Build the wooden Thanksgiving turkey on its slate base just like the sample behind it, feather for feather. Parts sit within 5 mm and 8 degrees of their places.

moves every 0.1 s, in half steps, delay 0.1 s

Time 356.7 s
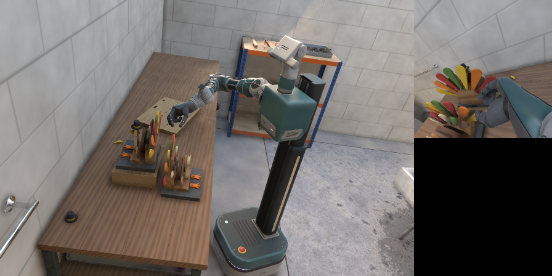C533 R490687572490546412401502512022t515528625i524566625m506565625r490540566l479539560e541683689

R500392471e450478462
R500406471e453482460
R502428478
R503448488
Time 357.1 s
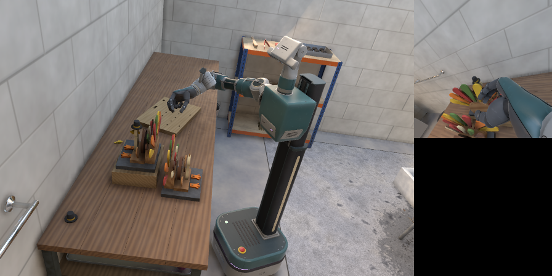C533 R490667567491546412401502511022t515528625i524566625m506565625r490540566l479539560e532679682

R503470495
R502486499
hold
hold
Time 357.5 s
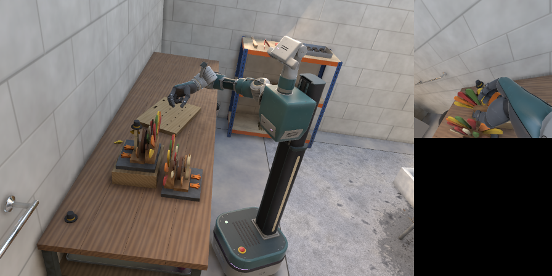C533 R490662566491546412401502511022t515528625i524566625m506565625r490540566l479539560e529677679

hold
Rt501499500i500502501
Rt500491501i499512502m499492494
Rt500477502i496526502m499479476
Rt500469500i493533498m500478459
Rt501469497i494526496m501489463
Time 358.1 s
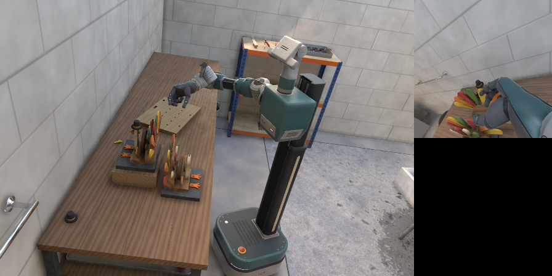C533 R490662566491546412401502511039t515513627i522585628m505549609r490540566l479539560e529677679

Rt500481496i495514496m501500476
Rm500501489
Rm500500495
hold
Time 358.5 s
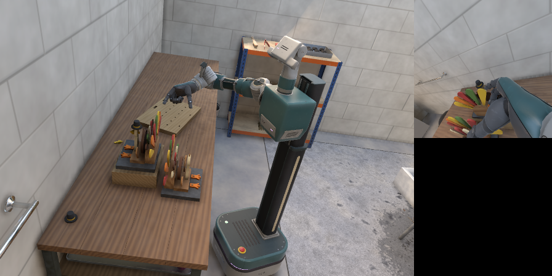C533 R490662566491546412401502511071t515488623i515605624m506543575r490540566l479539560e529677679

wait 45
R502490517502496501500t500507502i500491502
R496488536506492500500t500513502i500486502
R476504560519478499500t500515501i500484501
R453526566533462501500t500511500i500488500
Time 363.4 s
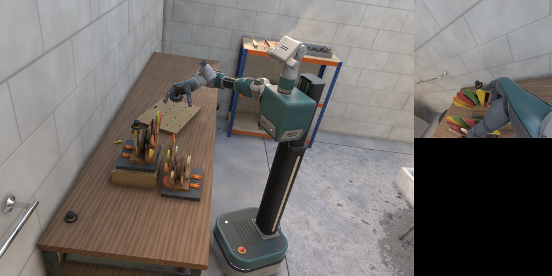C533 R489661569493548412400502509061t515494625i515597625m506543575r490540566l479539560e531675682

R436542561541450503500t500508499i500489500
R434550546544444508500t500510500i500488500
R437554533546440513500t500512500i500488500
R443554526547438519500t500511500i500489500
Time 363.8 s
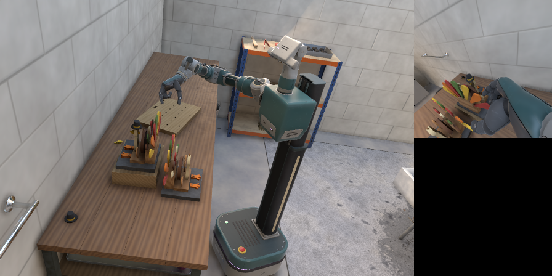C533 R479669582517568429402502478039t515508624i515580626m506543575r490540566l479539560e534672686

R449552521547438525500t500509500i500495500
R452552518544438528500t500498500
R455550515541438534500t500505499i500492498m500500499r500500499l500500499
R457552513538438537500t500503500i499498500r500500501l501500500
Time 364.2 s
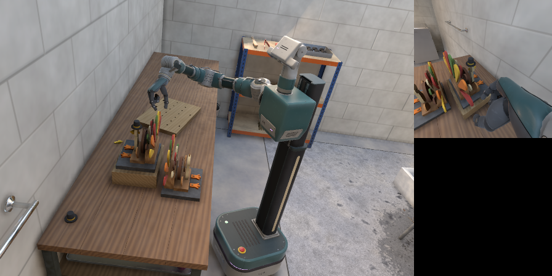C533 R468680588528589463420501440024t515519625i515571626m506543575r490540566l479539560e525673675

R459552514532440542500t500505500r500500501l501500500
R459552514530440543500t500503500i500498500r500500501
R459554514522440547500i500501500m500500501l499500500
R459556514518438548500
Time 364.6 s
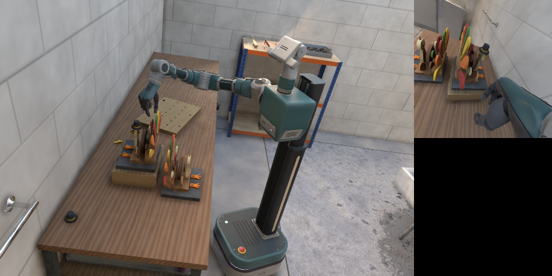C533 R458691592511599494452500412018t515522624i515569625m506543574r490540566l479539560e519675666

R459560514513438551500
R457562513509438552500l501500500
R455566513502440552500l501500500
R451572512499440551500
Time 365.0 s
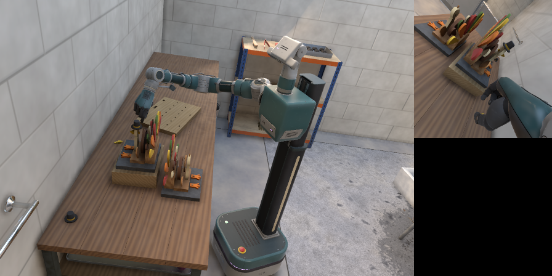C533 R448703595478597501493499400018t515524624i515570625m506543574r490540566l478539560e520679665

R444580508493440550500
R439586504489442547500
R443578497488454536500
R455564490491468527500
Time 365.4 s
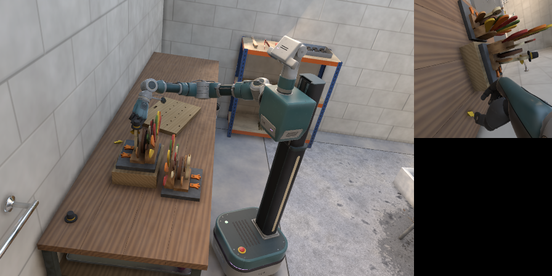C533 R435718596450584481533498406018t515524624i515570625m506543574r490540566l479539560e521688661

R470542488494482515500
R482526489
R491510494
hold
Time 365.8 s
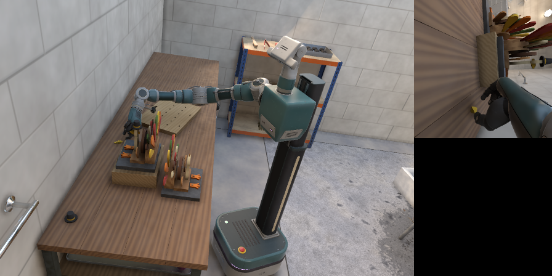C533 R427728593444577468547498412018t515524624i515570625m506543574r490540566l479539560e518691651

hold
hold
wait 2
R488512491499504502500
R474524483499508502500
